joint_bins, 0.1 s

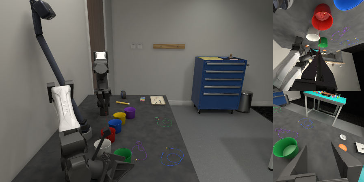R joints -60 -34 160 35 28 90, 279 -338 117, 84 31 -45, 47 -83 31, 75. L joints 77 -11 107 42 93 -3, 148 -38 182, 20 -63 -75, 97 22 7, 3. Camera 331 -869 557, -3 95 -31, 100 3 0

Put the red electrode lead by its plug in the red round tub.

128 128 128 128 128 128 255 127 135 132 128 128 129 0
